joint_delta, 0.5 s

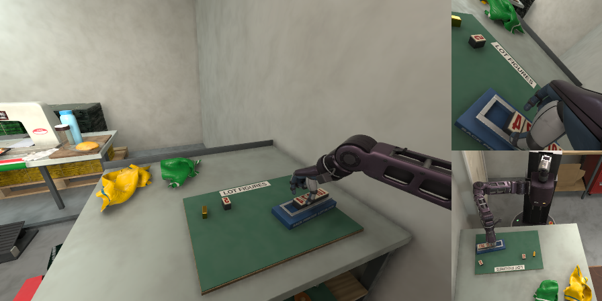R joints 129 70 -120 101 95 -58 15, 511 -308 77, 0 0 -100, 96 28 0, 24, tips 13 14 104, 13 65 105, 6 37 56, -8 34 50, -18 34 45. Torso joints 449. Base. Camera 142 -19 405, 90 -16 -40, -18 -98 0

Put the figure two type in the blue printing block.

R503411475412406462745501t500500500i500501500m500499506r499500504l501498503 B500500500
